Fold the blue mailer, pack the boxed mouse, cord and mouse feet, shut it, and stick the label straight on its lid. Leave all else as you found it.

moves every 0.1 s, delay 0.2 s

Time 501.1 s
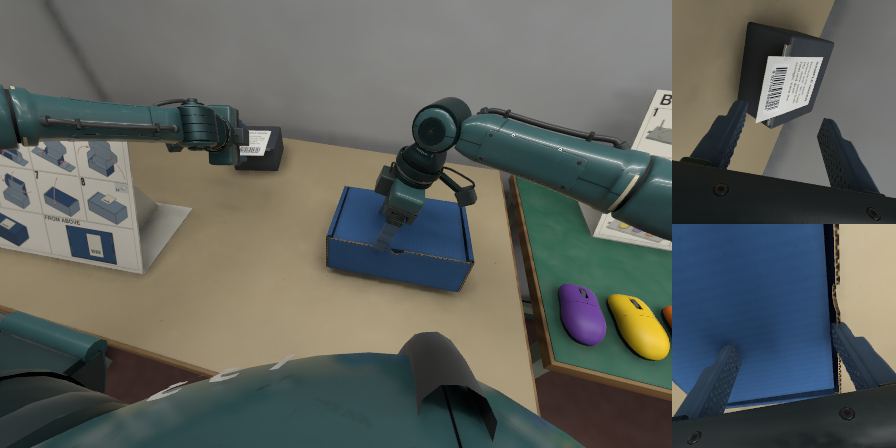C548 R521604338476597499478494403080e589547287 L446598399503563578501422563062e397533308 E516548

R501509495488499491500
R501509495488499491500
R501509495489499492500
R501509495490499493500
hold
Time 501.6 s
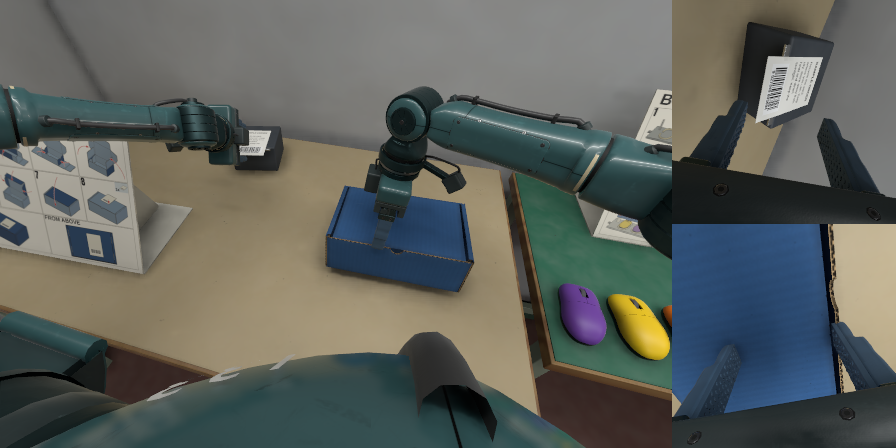C548 R521604337492599491478490403080e580544291 L446598399503563578501422563062e397533308 E516548

hold
hold
hold
R508491499501500502488 L501509511
R517479500506501505471 L502518521
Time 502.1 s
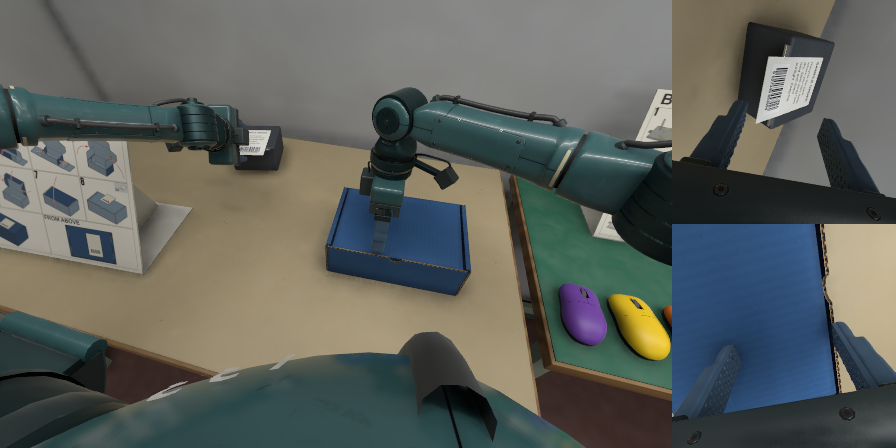C548 R521606336496599485478485404080e577545291 L446598399503563578501422563062e397533308 E516548

R529473503509501507500 L502517520
R538476503511501508467e548489479 L501512514
R544483504512501508500 L500510511
R547489505512501508468 L501509510500500500460
R547496505512501509500 L500506506500500501460
